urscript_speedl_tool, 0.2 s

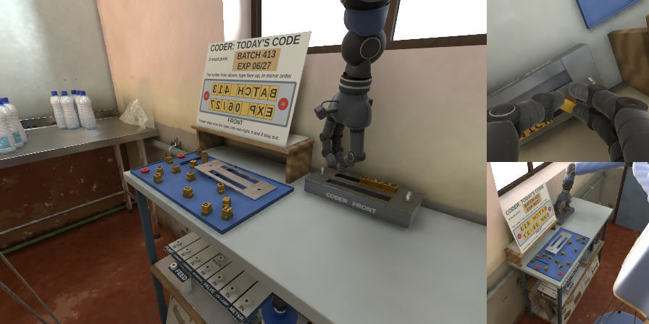R 236 223 567, 3 98 21, -24 -20 95, 7, tips 0 -16 176, 15 11 176, -15 17 178. Base. Camera 320, -1 36 93, 100 2 0

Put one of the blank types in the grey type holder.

speedl(in_tool([-0.109, -0.012, 0.024, 0.07, -0.30, 1.24]), a=5)
rq_move(255)
set_thumb([0.000, 0.000, 0.000])
set_index([0.000, 0.000, 0.000])
set_middle([0.000, 0.000, 0.000])
set_base([0.000, 0.000, 0.00])
